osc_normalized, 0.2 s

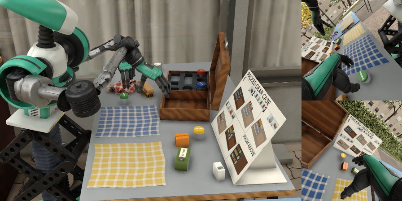R 483 6 1045, 0 0 -100, 100 0 0, 96, tips 15 -12 123, 21 106 124, 4 106 125, -13 107 122, -28 104 102. L 272 313 927, 4 -8 -100, -42 90 -9, 62, tips 15 -8 124, 24 -85 126, 6 -85 126, -10 -41 66, -21 -39 60. Base. Camera 756 -1311 1702, -19 87 -46, 98 20 -3

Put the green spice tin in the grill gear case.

[0.000, 0.000, 0.000, 0.000, 0.000, 0.000, -1.00, 0.000, 0.000, 0.000, 0.000, 0.000, 0.000, 0.000, 0.000, 0.000, 0.000, 0.000, 0.000, 0.000, 0.000, 0.000, -0.020, -0.007, -0.060, -0.003, -0.001, -0.011, -0.30, 0.000, 0.000, 0.000, 0.000, 0.000, 0.000, 0.000, 0.000, 0.000, 0.000, 0.000, 0.000, 0.000, 0.000, 0.000, 0.000, 0.000, 0.000]
